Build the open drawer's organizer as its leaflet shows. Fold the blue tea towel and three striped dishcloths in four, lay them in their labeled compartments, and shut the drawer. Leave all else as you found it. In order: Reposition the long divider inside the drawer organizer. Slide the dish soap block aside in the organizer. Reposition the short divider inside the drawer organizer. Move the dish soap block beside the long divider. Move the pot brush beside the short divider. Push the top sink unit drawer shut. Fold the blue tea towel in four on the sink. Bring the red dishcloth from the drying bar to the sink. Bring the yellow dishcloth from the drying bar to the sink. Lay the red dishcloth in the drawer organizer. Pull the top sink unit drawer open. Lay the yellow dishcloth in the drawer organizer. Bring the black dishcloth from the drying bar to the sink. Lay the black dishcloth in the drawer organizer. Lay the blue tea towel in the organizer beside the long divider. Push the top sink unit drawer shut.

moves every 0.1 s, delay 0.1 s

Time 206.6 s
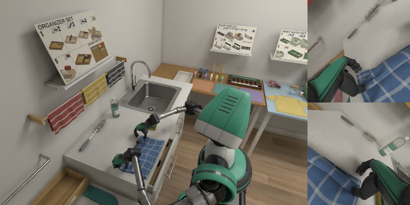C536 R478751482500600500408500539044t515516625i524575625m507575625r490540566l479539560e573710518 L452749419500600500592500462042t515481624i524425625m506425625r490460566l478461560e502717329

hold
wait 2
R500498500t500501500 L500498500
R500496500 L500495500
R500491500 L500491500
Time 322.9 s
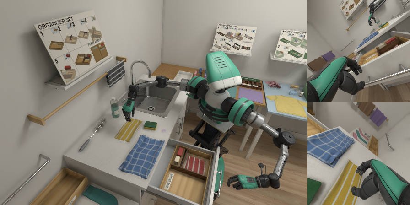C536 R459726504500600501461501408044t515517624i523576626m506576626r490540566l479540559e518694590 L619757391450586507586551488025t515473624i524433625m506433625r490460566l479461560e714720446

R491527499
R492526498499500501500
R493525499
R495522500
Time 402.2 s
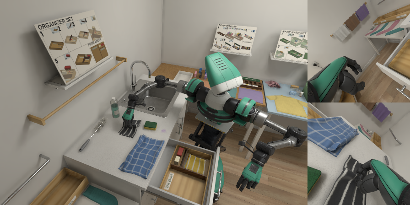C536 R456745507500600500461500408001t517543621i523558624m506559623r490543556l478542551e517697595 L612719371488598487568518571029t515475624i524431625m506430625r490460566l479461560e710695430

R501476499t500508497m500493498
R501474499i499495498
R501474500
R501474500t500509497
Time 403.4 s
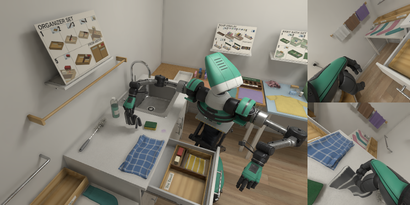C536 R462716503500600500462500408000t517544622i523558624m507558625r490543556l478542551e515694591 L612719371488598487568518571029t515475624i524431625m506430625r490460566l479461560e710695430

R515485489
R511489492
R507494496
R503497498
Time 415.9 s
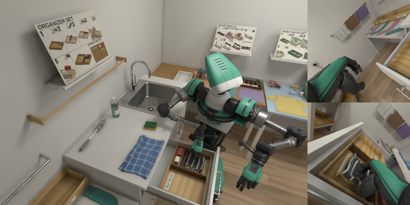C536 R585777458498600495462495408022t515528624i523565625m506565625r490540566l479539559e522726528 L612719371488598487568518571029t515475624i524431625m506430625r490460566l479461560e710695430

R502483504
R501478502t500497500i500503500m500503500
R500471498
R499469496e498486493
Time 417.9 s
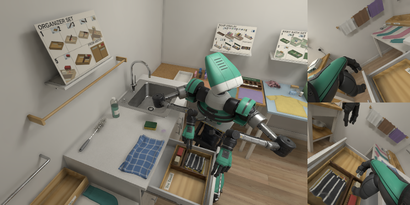C536 R563737451508599488465492407043t515518624i523575626m506576625r490540566l479539559e512710540 L582720393480598491540516590043t515482624i524424625m506425625r490460566l479461560e687701417

R462481491498497496500 L461503521502503501500m500499500e464501491
R462483492498498496500t500499500i500501500 L461503521502503501500t500501500i500499500m500499500
R461487493499498497500e496494516 L461503521502503501500
R460490494500498497500t500499500i500501500m500501500e497493515 L461502520502503502500t500502500i500498500m500499500
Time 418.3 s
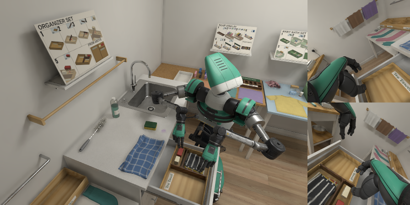C536 R548730448513598487468492406046t515517624i523577626m506577625r490540566l479539559e509708549 L566721403479598495542514590045t515483624i524423625m506423626r490460566l479461560e670702413

R459494495500498497500 L461503520502503502500i500499500m500499500
R458497497t500499500i500501500 L461504521502503502500i500499500m500498500
R458497497500499498500 L461503521502503501500i500499500
R458497497500498498500t500499500i500501500m500501500 L461503521502503501500t500501500
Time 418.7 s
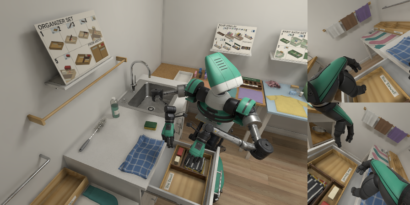C536 R530728446516598487470493405047t515516624i523578625m506578625r490540566l479539559e509706555 L550722412477597499546512588048t515485624i524422625m506421626r490460566l479461560e655704414

R458497497499498498500 L461503520502502502500i500499500e465499507
R458497497499498498500t500499500i500501500 L462504520502502502500e467498509
R458498497500499498500 L464504519502502502500
R458497496500499498500 L467505517502502501500
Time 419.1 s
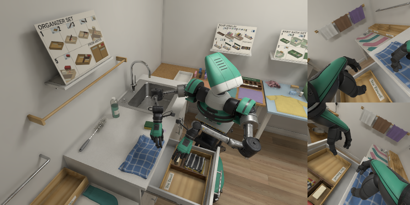C536 R512727446520597488473494404049t515515624i523579625m506579625r490540566l479539559e509706556 L534724421475597503549509587049t515485624i524421625m506421626r490460566l479461560e639703417

R459499497500499498500 L470509514
R461500497500498498500 L472511512501501501500
R465503498 L475512510
R469506499 L477513509
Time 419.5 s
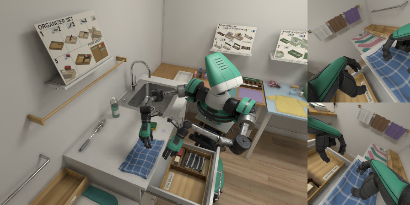C536 R495728445523597489475495403049t515515624i523579625m506579625r490540566l479539559e509706552 L521728428475597506550507586049t515485624i524421625m506421626r490460566l479461560e628704423

R473510501 L477513509501500500500
R476513502 L477513509e480500513
R477515503499500500500 L476513509e480499514
R478515503 L477513509500500500500
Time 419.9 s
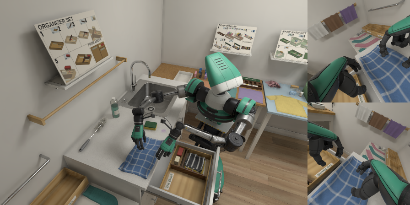C536 R484732445523597489475495403049t515515624i523579625m506579625r490540566l479539559e509706549 L511733432476597507551506586049t515485624i524421625m506421626r490460566l479461560e619705428

R480513502 L479512508
R484511502 L483510507501500500500
R489508501 L488506505
R493505501 L492504503
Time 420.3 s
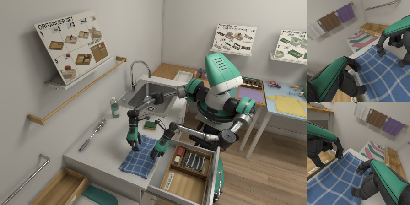C536 R476738447524596489475495403049t515515624i523579625m506579625r490540566l479539559e510708547 L503738435476597509551505586049t515485624i524421625m506421626r490460566l479461560e612706435

R497502500 L496502502
hold
R500499500
hold
hold
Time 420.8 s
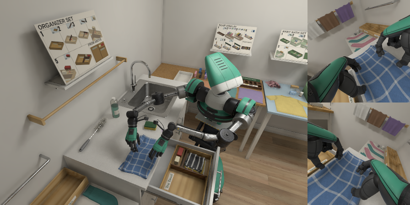C536 R474739447523597489475495403049t515515624i523579625m506579625r490540566l479539559e510708546 L501739436476597509551505586049t515485624i524421625m506421626r490460566l479461560e610706437

hold
R500502500 L501501501
R501504500 L501503501
R501508501e499500503 L501507502
R501511501 L501510502
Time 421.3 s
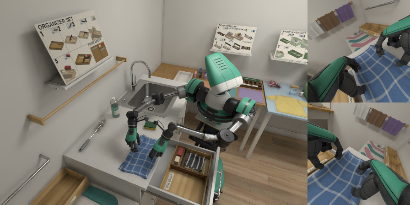C536 R474740447523597489475495403049t515515624i523579625m506579625r490540566l479539559e510709546 L502740436476597509551505586049t515485624i524421625m506421626r490460566l479461560e610707437

R501513501 L501512503
R502515501 L501512503
R501514501 L501512503
R501513501 L501511503
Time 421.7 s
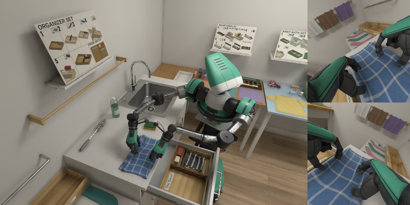C536 R475746447523597489475495403049t515515624i523579625m506579625r490540566l479539559e510710547 L502745437476597509551505586049t515485624i524421625m506421626r490460566l479461560e610709437

R501509501 L501508503
R501506501 L501506502
hold
R500501500
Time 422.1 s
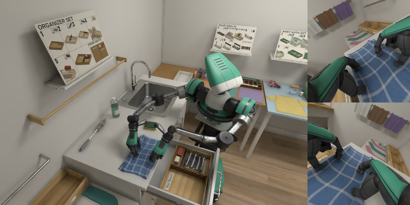C536 R475750447523597489475495403049t515515624i523579625m506579625r490540566l479539559e511712548 L502749438476597509551505586049t515485624i524421625m506421626r490460566l479461560e611711437

R500500500
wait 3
R501500500 L500500500
R501502500 L500502500
R500503500 L500503500
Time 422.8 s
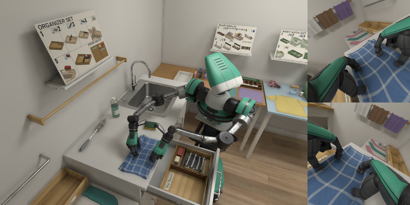C536 R475750447523597489475495403049t515515624i523579625m506579625r490540566l479539559e511712548 L502749438476597509551505586049t515485624i524421625m506421626r490460566l479461560e611711437

R500503500 L500503500
R500503500 L500503500
R500504500 L500504501
R500504500
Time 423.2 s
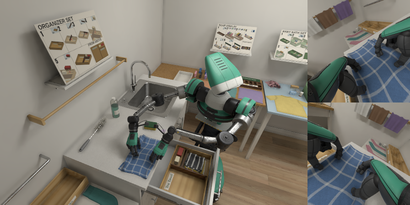C536 R475751447523597489475495403049t515515624i523579625m506579625r490540566l479539559e511713548 L502750438476597509551505586049t515485624i524421625m506421626r490460566l479461560e611712437

R500505500501500500500 L500504500
Lt500502500
R500505500t500499500
hold
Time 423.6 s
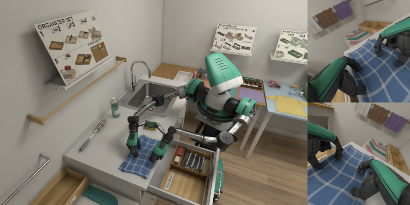C536 R475751447523597489475495403049t515515624i523579625m506579625r490540566l479539559e511712547 L502750438476597509551505586049t515485624i524421625m506421626r490460566l479461560e611712437

hold
Lt500502501
L499503500500500500500t500503501
L499504500501500500500
R500505500501500500500 L499504500502500499500
Rt500499501
Rt500498501
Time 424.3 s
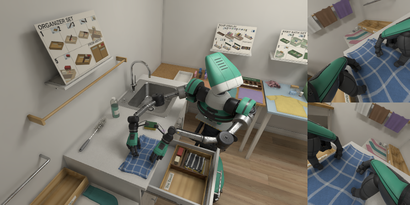C536 R475751447523597490475496403049t515515624i523579625m507579625r490540566l479539559e511712547 L502750438476597511551503586050t515486625i524421625m506421625r490460566l479461560e611712438

hold
R500505500m499500501
Rt500498500
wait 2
Rt500503500i500498500m500498500 Lt500498500i500501500m500501500
Rt501509499i500496500m500496499r500500498l500500499 Lt500491499i500505500m500504500r500499498l500499498
Rt501514498i500493499m500493498r500500497l501500497 Lt501484497i499508499m500507498r500500497l500500497
